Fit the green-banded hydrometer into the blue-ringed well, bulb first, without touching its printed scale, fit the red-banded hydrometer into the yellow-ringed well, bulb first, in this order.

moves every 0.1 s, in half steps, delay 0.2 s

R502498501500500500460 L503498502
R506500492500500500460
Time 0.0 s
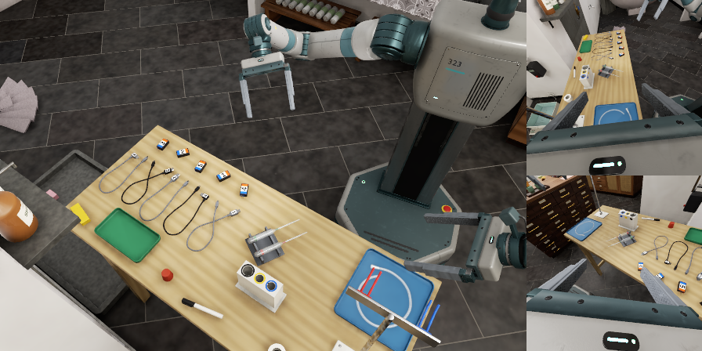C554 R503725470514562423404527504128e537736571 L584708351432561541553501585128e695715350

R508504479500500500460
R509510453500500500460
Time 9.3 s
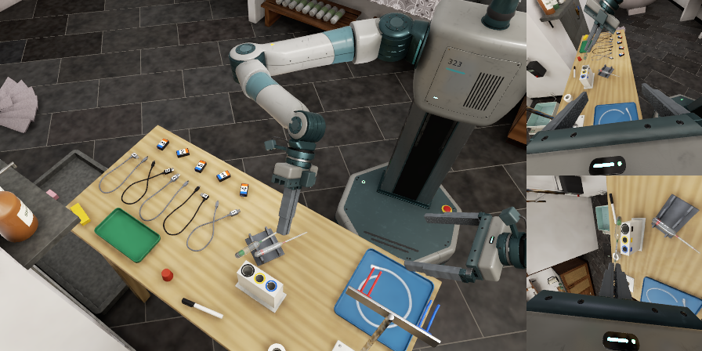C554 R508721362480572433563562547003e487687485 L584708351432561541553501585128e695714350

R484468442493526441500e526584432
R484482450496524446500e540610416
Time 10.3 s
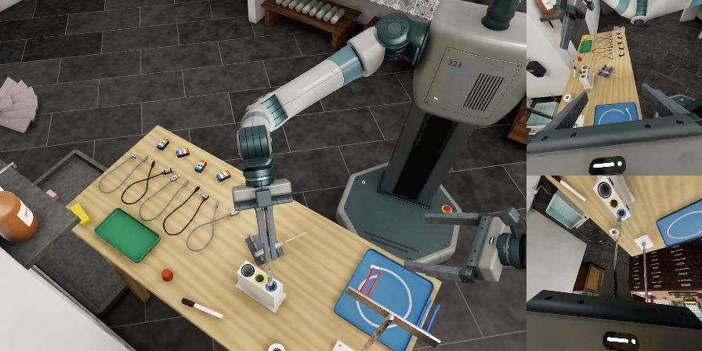C554 R501713342512571430599500517003e500713460 L584708350432561541553501585128e695715350

hold
hold
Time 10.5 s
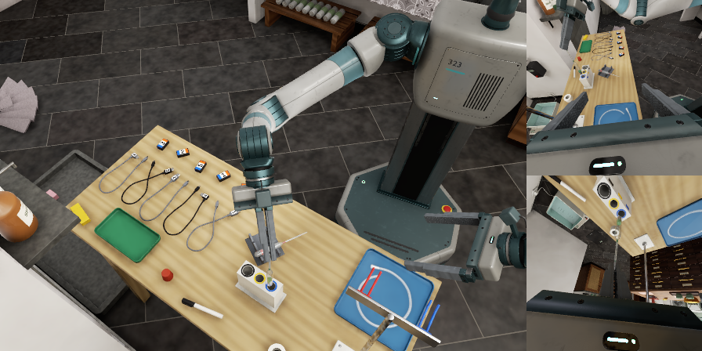C554 R501713342511571430599500516003e500713459 L584708350432561541553501585128e695715350

R504496501
hold
R504496501
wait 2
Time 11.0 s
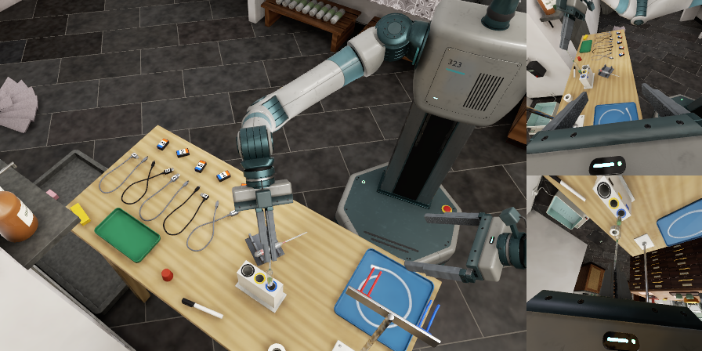C554 R501713342511571430599500516003e500713459 L584708350432561541553501585128e695715350

R506506502
R506518502
R506530502
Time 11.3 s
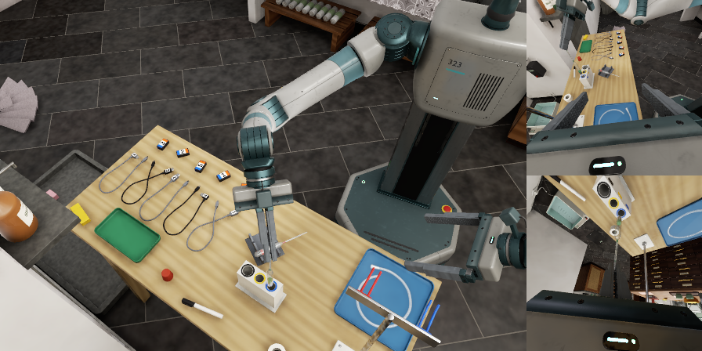C554 R501713342511571430599500516003e500713459 L584708350432561541553501585128e695715350

R503536502501500498500
R503544502
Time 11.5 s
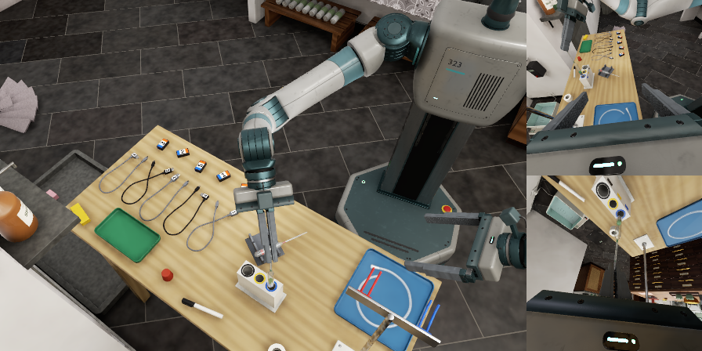C554 R501716342511571430599500516003e501715460 L584708350432561541553501585128e695715350

R503550502
R503566502
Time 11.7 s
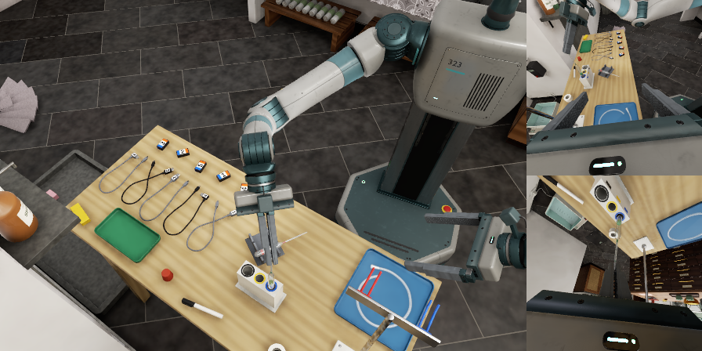C554 R501720342512571431599500516003e501717461 L584708350432561541553501585128e695715350

R503574502
R503574502
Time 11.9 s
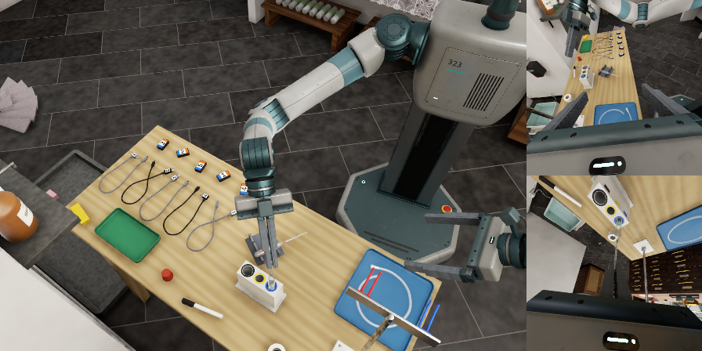C554 R502725342512571431599499516003e502720462 L584708350432561541553501585128e695715350

R503562502
R502546501
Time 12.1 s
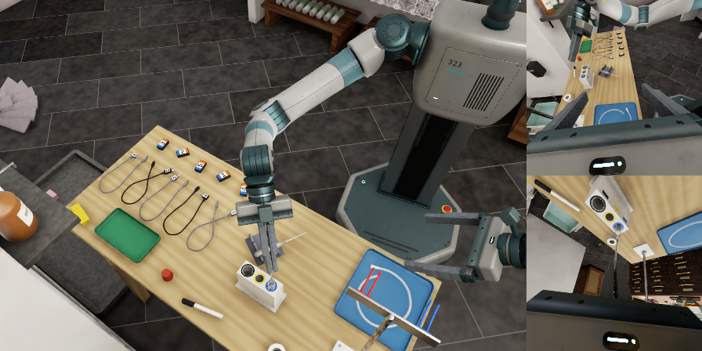C554 R502732342512571431599499516003e503723464 L584708350432561541553501585128e695715350

R502530501
R502520501
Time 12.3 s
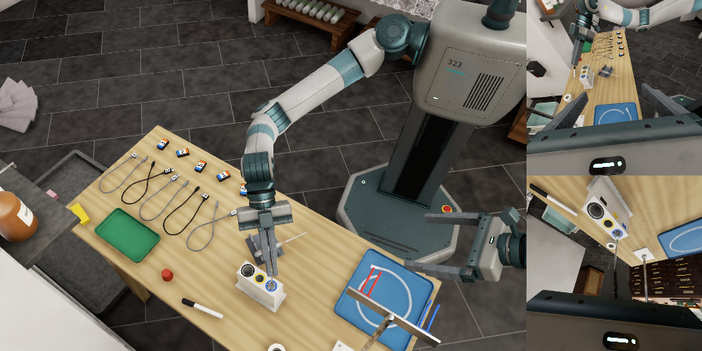C554 R502736342512571431599499516003e503725465 L584708350432561541553501585128e695715350

R502512501
hold
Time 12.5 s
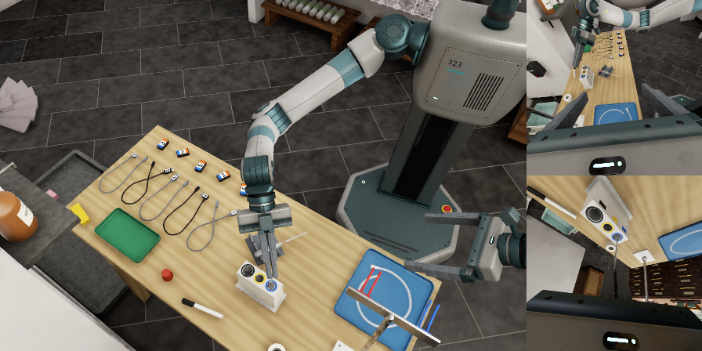C554 R502739342512571431599499516003e503726466 L584708350432561541553501585128e695715350

R503502502
hold
